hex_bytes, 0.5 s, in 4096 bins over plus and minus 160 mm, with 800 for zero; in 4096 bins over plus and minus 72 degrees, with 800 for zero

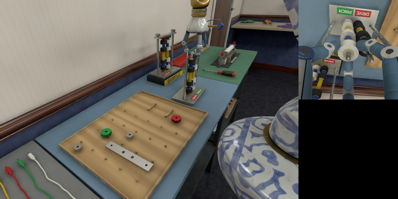R 199 230 768, 0 100 -1, -84 -1 -55, 32, tips 0 -24 146, 21 11 146, -20 12 146. Base. Camera 1220, -2 52 85, 100 4 0

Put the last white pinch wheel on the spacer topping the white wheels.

800800800800800800B6880079181085D83481279B831812800800800
